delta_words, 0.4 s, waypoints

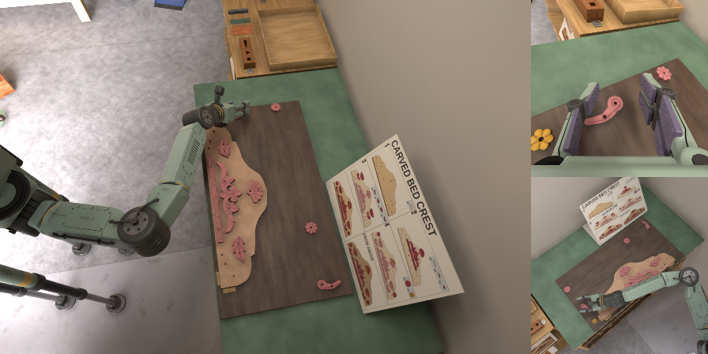R -72 932 743, 42 59 69, 91 -24 -34, 56. Base. Camera 1004, 3 90 44, 100 -3 0

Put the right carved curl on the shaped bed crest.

R right 1 down 35 near 1 tipnear 1 close 20 B500500500
